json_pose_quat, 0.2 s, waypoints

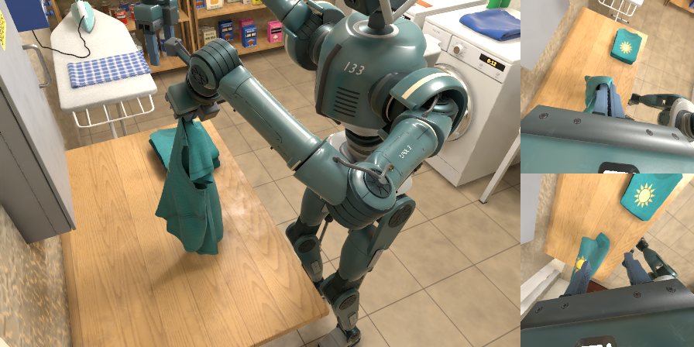R 475 -218 493, 6 10 -99, -72 -69 -11, 60. L 485 21 475, 10 -61 -78, -99 -15 0, 3. Base. Camera 641 690 928, -31 -67 -68, -91 42 0
{"right": {"position": [0.475, -0.218, 0.493], "rotation": [0.058, -0.918, 0.391, -0.009], "gripper": 0.060}, "left": {"position": [0.485, 0.021, 0.475], "rotation": [0.214, 0.717, -0.614, 0.250], "gripper": 0.003}, "base": [0.000, 0.000, 0.000]}

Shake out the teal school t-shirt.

{"right": {"position": [0.466, -0.242, 0.489], "rotation": [0.094, -0.960, 0.262, -0.011]}, "left": {"position": [0.484, 0.028, 0.491], "rotation": [0.210, 0.717, -0.618, 0.245], "gripper": 0.004}}
